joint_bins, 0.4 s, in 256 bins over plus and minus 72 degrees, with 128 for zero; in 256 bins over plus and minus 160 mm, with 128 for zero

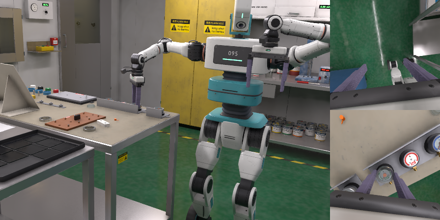R joints 86 122 -100 122 -95 77 40, 193 -536 44, 0 0 -100, -64 -77 0, 59. L joints 126 51 -101 112 -63 98 -119, 382 219 271, 0 0 -100, 0 -100 0, 128. Torso joints 358. Base. Camera 1797 489 512, -86 -45 -25, -47 88 5

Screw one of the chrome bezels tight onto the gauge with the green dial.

131 129 126 129 126 129 207 98 128 128 128 128 128 128 128 255 129 128 128 128
